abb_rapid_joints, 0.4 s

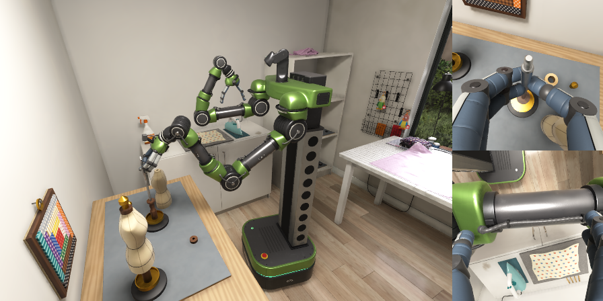R joints 2 79 131 1 110 -1, 252 -229 1283, 0 0 -100, 100 0 0, 126, tips 0 -75 146, 12 74 147, -12 74 147. L joints 7 52 101 28 -99 107, 764 279 1151, 65 28 -71, 39 -92 -1, 0, tips 0 8 143, 12 -7 145, -12 -9 145. Torso joints 485. Base. Camera 575 1137 1599, -17 -89 -43, -98 21 -5
T_ROB_R: MoveAbsJ [2.1,78.8,131.1,1.4,110.2,-1.1], vmax, fine, tool0;
T_ROB_R: g_MoveTo 126.1;
T_ROB_R: Set_thumb [0.0,-74.8,145.6];
T_ROB_R: Set_index [11.5,73.6,146.7];
T_ROB_R: Set_middle [-11.5,73.6,146.7];
T_ROB_L: MoveAbsJ [6.8,52.0,100.5,28.1,-99.3,107.0], vmax, fine, tool0;
T_ROB_L: g_MoveTo 0.0;
T_ROB_L: Set_thumb [0.0,7.9,143.5];
T_ROB_L: Set_index [11.5,-6.8,145.5];
T_ROB_L: Set_middle [-11.5,-9.3,145.3];
Set_torso [485.2];
Set_base [0.0,0.0,0.0];

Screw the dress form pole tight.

T_ROB_L: MoveAbsJ [17.1,56.8,88.0,62.3,-110.7,85.1], vmax, fine, tool0;
T_ROB_L: Set_thumb [0.0,-19.5,124.9];
T_ROB_L: Set_index [11.5,15.2,132.5];
T_ROB_L: Set_middle [-11.5,14.3,132.7];
Set_base [0.0,0.2,0.0];
